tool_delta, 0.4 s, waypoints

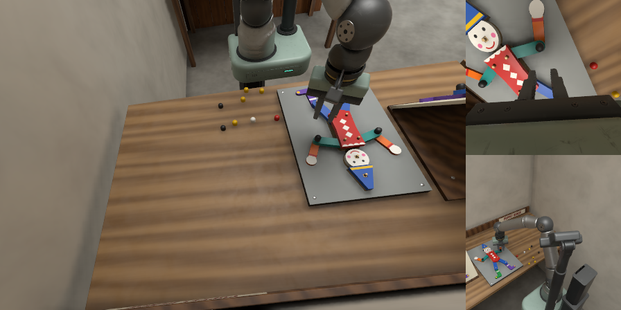R 191 431 358, 0 100 0, -93 0 37, 24. Camera 517, -8 86 51, 100 9 0

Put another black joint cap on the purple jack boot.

R536654500499500516500
